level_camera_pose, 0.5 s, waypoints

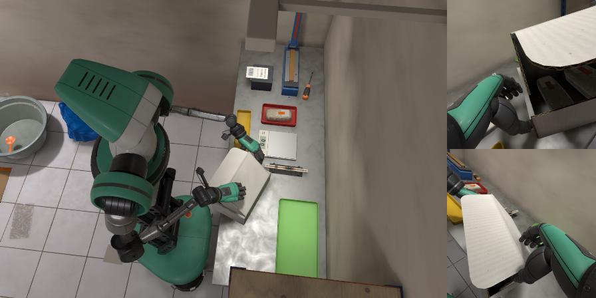R 25 1512 635, 8 96 26, 95 -15 26, 62, tips 14 8 124, 21 85 125, 4 85 125, -12 86 122, -28 88 109. L 119 1627 829, 1 89 -45, -88 22 41, 62, tips 12 -9 124, 20 -86 125, 4 -85 125, -13 -85 121, -28 -88 109. Base. Camera 1687, 0 87 49, 100 0 0
R506878409508596526595485526062t500500500i500500500m500500500r500500500l500500500 L530907457501589455412522541062t500500500i500500500m500500500r500500500l500500500 B500500500

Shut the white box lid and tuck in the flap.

R514878397502596527587485547060t500503500 L525907448510589456404521520063t508502501i503502501
